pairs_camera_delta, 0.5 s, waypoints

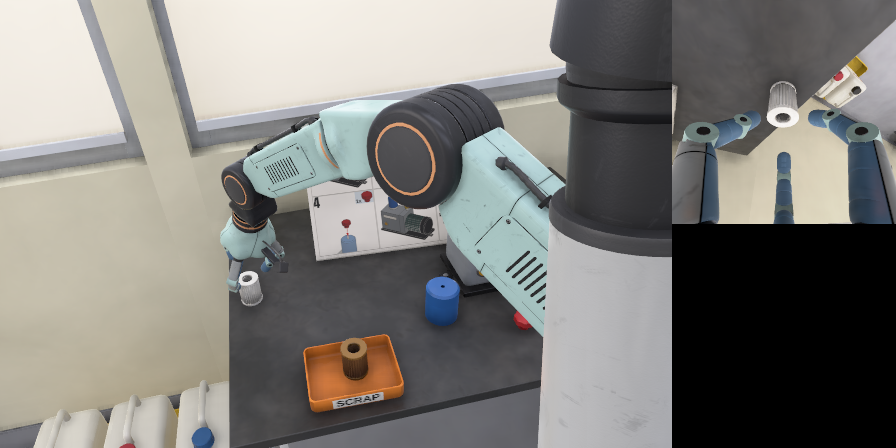R -175 85 923, -20 61 77, -95 6 -30, 62, tips 0 -39 147, 35 20 147, -34 19 147. Base. Camera 1408, -8 -82 -57

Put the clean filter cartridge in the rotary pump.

position x=+3 y=+33 z=+29 grip=-18 thumb thumb_x=+0 thumb_y=+9 thumb_z=+0 index index_x=-9 index_y=-5 index_z=+0 middle middle_x=+9 middle_y=-5 middle_z=+0 | base forward=+0 left=+0 turn_left=+0.0
